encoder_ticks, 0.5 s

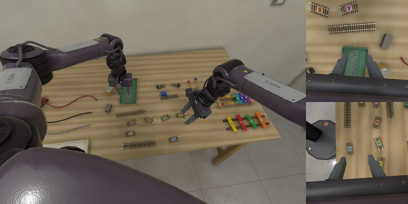R joints 81 4 -107 57 -63 26 -161, 502 58 163, -26 34 -90, 80 60 0, 50. L joints 67 54 -84 67 -73 -7 129, 517 404 127, -1 -1 -100, -46 89 0, 42. Torso joints 874. Camera 123 35 774, 52 26 -82, 44 -90 0
2971,2095,836,2693,1336,2341,219,50,2810,2663,1088,2811,1217,1972,3514,42,874

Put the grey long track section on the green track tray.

2971,2095,836,2694,1336,2341,219,50,2810,2660,1087,2805,1219,1972,3512,42,874
